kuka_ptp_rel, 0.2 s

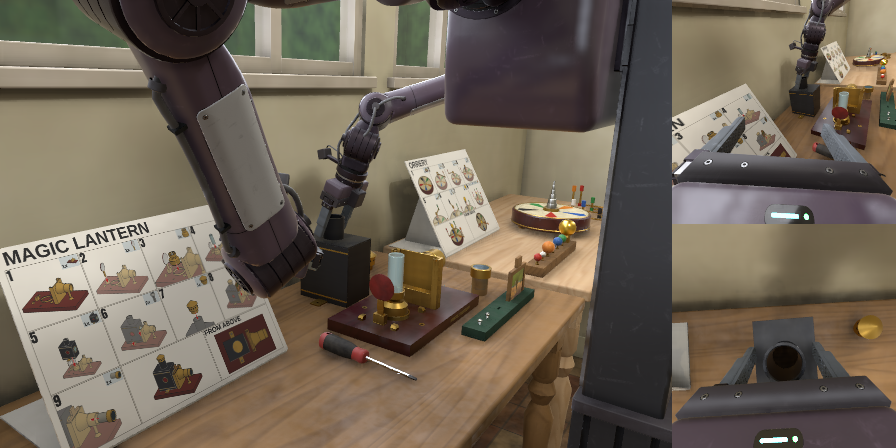R joints 61 50 -85 87 -51 -27 -66, 560 -251 964, 36 1 -93, 3 -100 0, 80. L joints 49 76 -121 116 39 19 -148, 368 149 1053, 59 -78 -19, -80 -54 -26, 110. Torso joints 921. Base. Camera -179 750 1292, 57 -78 -25, -81 -59 2

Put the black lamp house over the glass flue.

R: PTP_REL {A1 0.01, A2 -0.03, A3 0.00, A4 -0.01, A5 -0.08, A6 0.00, A7 0.03}
R: GRIP(39.7)
